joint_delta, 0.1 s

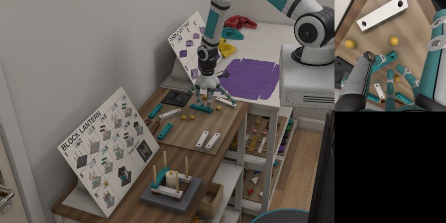R joints 33 58 106 0 17 -104, 457 -256 59, 0 0 -100, 33 94 0, 30, tips 0 -23 146, 113 -36 129, 13 19 146, -14 19 147, -112 -36 130. Torso joints 865. Base. Camera 230 1394 1074, 21 -82 -54, -98 -22 -5

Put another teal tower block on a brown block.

R500534480500485501494t500504500i500500500m498497500r502497500l499500499 B500500500
